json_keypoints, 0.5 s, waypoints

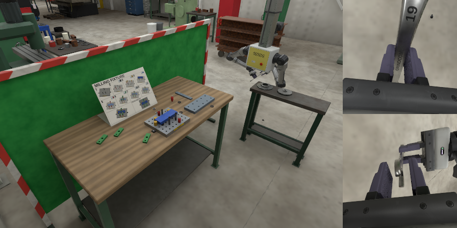R 300 101 527, -34 60 -72, 0 77 64, 30. L 295 179 444, 0 -77 -64, -100 -1 1, 19. Base. Camera -2423 -1284 1739, 50 65 -57, 79 -62 -1
{"right": {"points": [340.3, 28.4, 613.7, 299.6, 81.5, 510.9, 299.6, 120.2, 543.3]}, "left": {"points": [295.3, 271.0, 520.7, 275.6, 178.7, 444.1, 314.7, 179.1, 443.6]}, "base": [0.0, 0.0, 0.000]}

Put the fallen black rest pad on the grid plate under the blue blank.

{"right": {"points": [347.4, -14.1, 634.6, 306.7, 37.2, 531.3, 304.1, 73.8, 561.4]}, "left": {"points": [295.7, 271.4, 521.4, 285.6, 179.0, 444.7, 305.7, 179.2, 444.5]}, "base": [0.0, 0.2, 0.000]}
